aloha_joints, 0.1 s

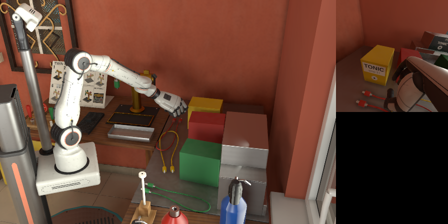R joints -25 13 115 -75 29 119, 675 223 124, 30 33 -89, 80 -59 4, 16, tips 24 40 155, 24 93 157, 9 61 105, -14 57 94, -31 56 85. Torso joints 409. Base. Camera 179 -1450 1072, 23 85 -48, 96 -27 -2
[-0.445, 0.226, 2.008, -1.302, 0.508, 2.081, 0.12, 0.024, 0.040, 0.155, 0.024, 0.093, 0.157, 0.009, 0.061, 0.105, -0.014, 0.057, 0.094, -0.031, 0.056, 0.085, 0.409, 0.000, 0.000, 0.000]

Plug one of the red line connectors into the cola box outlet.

[-0.512, 0.319, 1.974, -1.404, 0.538, 2.235, 0.12, 0.024, 0.040, 0.155, 0.024, 0.093, 0.157, 0.009, 0.062, 0.106, -0.014, 0.058, 0.094, -0.030, 0.056, 0.085, 0.409, 0.000, 0.000, 0.000]
